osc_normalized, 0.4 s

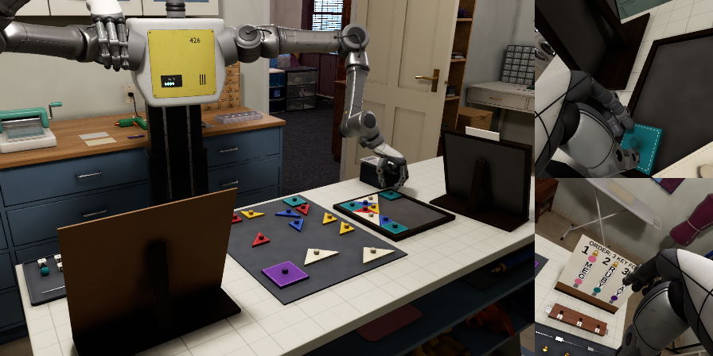R 531 -238 1318, 0 0 -100, 100 0 0, 104, tips 9 -10 133, 25 112 135, 7 113 135, -11 113 131. L 484 607 872, 0 0 -100, -57 -82 0, 25, tips 15 -30 134, 26 -71 135, 7 -71 135, -11 -45 68. Base. Camera 1603 -327 1423, -86 37 -35, 39 92 0

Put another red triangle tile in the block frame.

[0.000, 0.000, 0.000, 0.000, 0.000, 0.000, -1.00, 0.000, 0.000, 0.000, 0.000, 0.000, 0.000, 0.000, 0.000, 0.000, 0.000, 0.000, 0.000, 0.105, -0.460, 0.056, -0.004, -0.002, -0.013, 0.53, 0.000, 0.000, 0.000, 0.000, 0.000, 0.000, 0.000, 0.000, 0.000, 0.000, 0.004, 0.006, 0.000, 0.000, 0.000]
